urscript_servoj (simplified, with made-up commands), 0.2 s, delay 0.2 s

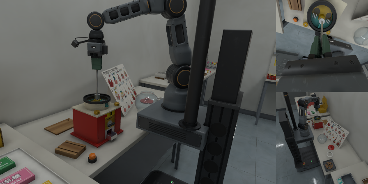R joints -43 7 104 0 70 -168, 352 274 334, -1 -1 -100, 52 -86 0, 7. Torso joints 475. Base. Camera -221 855 464, 50 -82 -29, -85 -53 5
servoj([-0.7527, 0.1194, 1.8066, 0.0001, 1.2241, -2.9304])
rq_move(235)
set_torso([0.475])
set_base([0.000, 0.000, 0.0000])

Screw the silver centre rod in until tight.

servoj([-0.7552, 0.1172, 1.8098, -0.0040, 1.2191, -2.2103])
rq_move(255)
set_base([0.000, 0.000, 0.0005])
